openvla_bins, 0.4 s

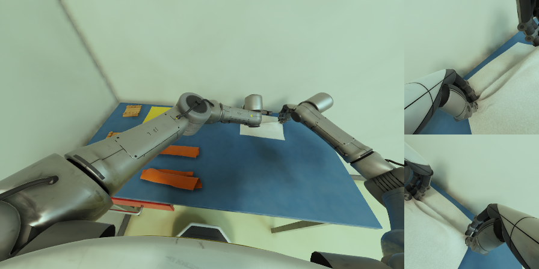R 461 -77 778, 0 64 77, 5 -77 64, 0, tips 18 45 132, 25 60 134, 6 61 134, -11 57 131. L 267 -80 831, -1 66 75, -19 74 -65, 1, tips 18 -46 132, 24 -63 134, 6 -64 134, -12 -62 131. Base. Head 6 50. Camera 737, 0 -64 -77

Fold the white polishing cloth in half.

128 128 128 128 128 128 0 128 128 128 128 128 128 128 128 128 128 128 128 128 124 123 128 128 128 1 128 127 127 128 129 128 128 129 127 128 129 128 128 128 128 128 128
